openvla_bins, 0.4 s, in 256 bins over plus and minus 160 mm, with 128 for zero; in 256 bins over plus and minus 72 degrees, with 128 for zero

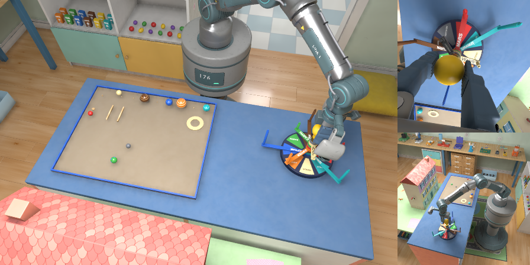R 415 24 1003, 2 56 83, -23 81 -54, 51. Base. Camera 1009, -1 -56 -83

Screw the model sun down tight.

122 125 130 128 150 161 131 128 128 128
